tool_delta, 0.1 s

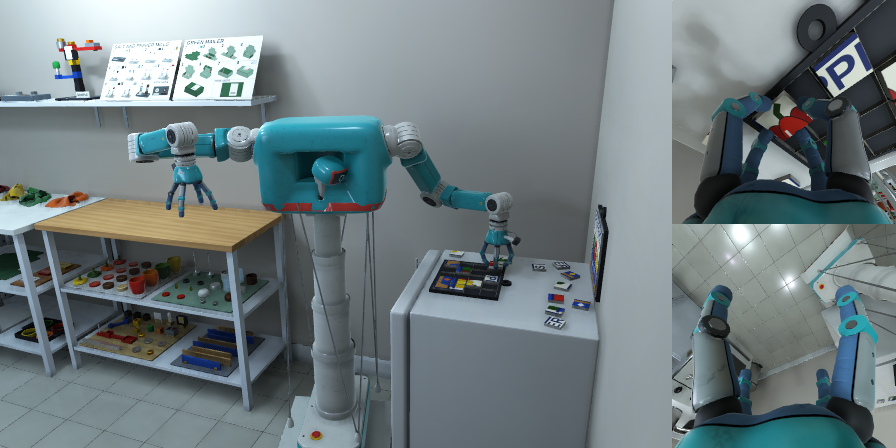R -450 422 1507, 0 100 0, 99 0 -14, 126, tips 0 -73 123, 72 0 123, 0 72 123, -72 0 123. L 523 716 1676, 1 100 -1, -33 -1 -94, 40, tips 0 27 123, 27 0 123, 0 -26 122, -27 0 123. Base. Camera 756, -1 31 95, 100 4 0

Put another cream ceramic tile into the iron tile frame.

R500500500i500500500r500500500 L471539500499500503485t500489496i484500494m500515494r516500494 B500500500
